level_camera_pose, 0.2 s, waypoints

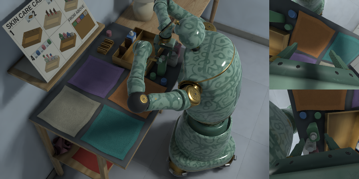R 173 1329 1269, 0 100 0, -94 0 34, 68. L 45 1294 1073, 0 100 0, -31 0 -95, 110. Base. Camera 1481, 1 79 61, 100 -1 0
R543832567500600500406500534068 L511824518500600500469500405110 B500500500

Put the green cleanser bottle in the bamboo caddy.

R543838567500600500406501534068
